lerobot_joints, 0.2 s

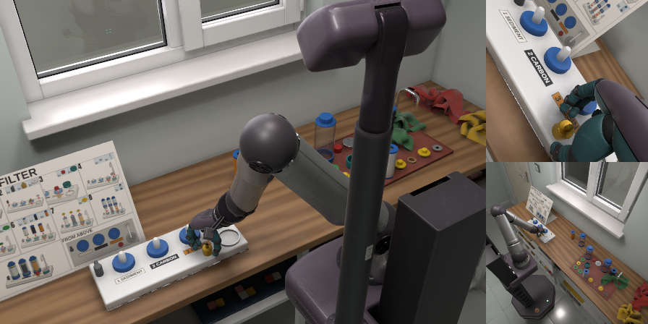R joints -77 40 -46 129 136 24 -114, 394 250 855, 0 0 -100, 88 48 0, 43, tips 15 18 124, 24 75 125, 6 76 125, -10 40 66, -21 40 59. Torso joints 672. Base. Camera -507 595 1868, 70 -37 -61, -49 -87 -4
{"j1.pos": -76.9, "j2.pos": 40.4, "j3.pos": -45.6, "j4.pos": 128.7, "j5.pos": 136.1, "j6.pos": 23.8, "j7.pos": -113.7, "grip.pos": 45, "thumb_x.pos": 14.7, "thumb_y.pos": 17.7, "thumb_z.pos": 124.1, "index_x.pos": 24.2, "index_y.pos": 75.1, "index_z.pos": 125.2, "middle_x.pos": 6.3, "middle_y.pos": 75.9, "middle_z.pos": 125.3, "ring_x.pos": -9.8, "ring_y.pos": 40.4, "ring_z.pos": 66.1, "little_x.pos": -21.0, "little_y.pos": 39.6, "little_z.pos": 59.3, "t1.pos": 671.8, "forward.pos": 0.0, "left.pos": 0.0, "turn_left.pos": 0.0}

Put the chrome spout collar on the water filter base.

{"j1.pos": -75.9, "j2.pos": 33.1, "j3.pos": -44.7, "j4.pos": 128.9, "j5.pos": 129.6, "j6.pos": 18.1, "j7.pos": -111.3, "grip.pos": 44, "thumb_x.pos": 14.7, "thumb_y.pos": 18.6, "thumb_z.pos": 124.1, "index_x.pos": 24.0, "index_y.pos": 74.6, "index_z.pos": 125.2, "middle_x.pos": 6.4, "middle_y.pos": 76.2, "middle_z.pos": 125.3, "ring_x.pos": -9.8, "ring_y.pos": 40.4, "ring_z.pos": 66.2, "little_x.pos": -20.8, "little_y.pos": 39.6, "little_z.pos": 59.3, "t1.pos": 671.9, "forward.pos": 0.0, "left.pos": -0.1, "turn_left.pos": 0.0}
